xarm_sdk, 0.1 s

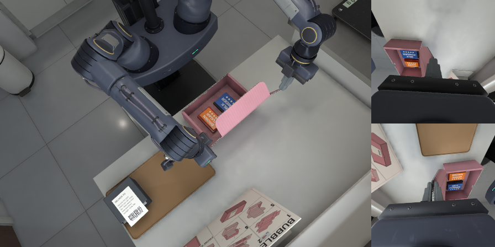R 595 -199 194, 0 31 -95, -100 0 0, 5. L 591 128 197, 1 -31 -95, 100 2 0, 0. Base. Camera 821 -305 1051, -37 12 -92, 61 78 -14
right.set_servo_cartesian([595.3, -198.9, 194.3, 179.9, 17.8, -89.8])
right.set_gripper_position(38)
left.set_servo_cartesian([591.4, 128.1, 196.5, 179.8, 18.2, 91.0])
left.set_gripper_position(0)
base.move(0.0, 0.0, 0.0)

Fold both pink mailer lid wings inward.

right.set_servo_cartesian([577.6, -198.3, 194.6, 179.8, 17.8, -99.4])
right.set_gripper_position(0)
left.set_servo_cartesian([573.0, 126.7, 193.9, 180.3, 18.0, 100.7])
